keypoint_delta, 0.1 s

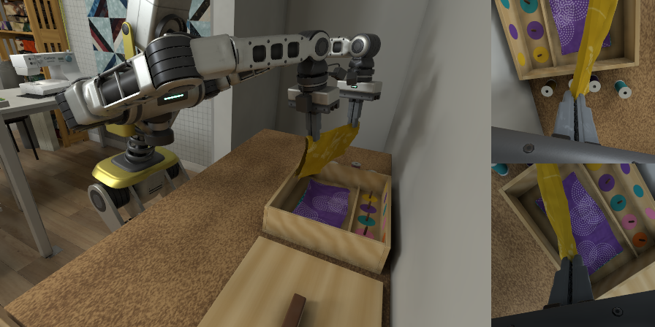R 182 223 625, 20 98 6, 66 -9 -74, 2. L 329 225 756, 5 100 -6, -66 8 75, 2. Base. Camera 1241, 2 44 90, 100 -5 0

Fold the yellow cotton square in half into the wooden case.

R500501498503500497497500503 L500500498503500497497501504 B511499460
